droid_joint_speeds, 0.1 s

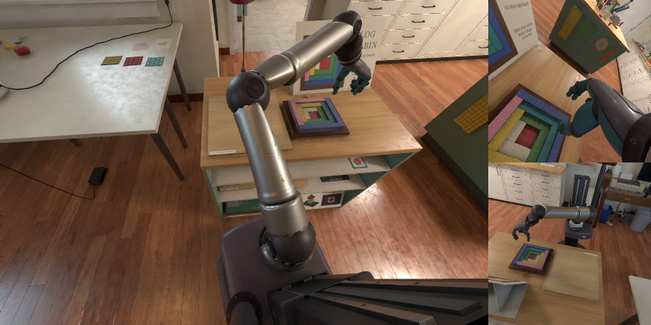R joints -6 52 -86 70 32 68 37, 475 -400 158, 0 0 -100, -18 -98 0, 60, tips 15 9 124, 23 84 126, 6 84 125, -10 41 65, -22 39 59. Torso joints 406. Base. Camera 10 133 559, 53 -15 -83, -28 -96 0

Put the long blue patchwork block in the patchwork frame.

[-0.06, -0.06, -0.05, 0.04, -0.04, 0.02, -0.02, 0.38, 0.000, 0.000, 0.000, 0.000, 0.000, 0.000, 0.000, 0.000, 0.000, 0.000, 0.000, 0.000, 0.000, 0.000, 0.000, 0.000, 0.000, 0.000, 0.00]
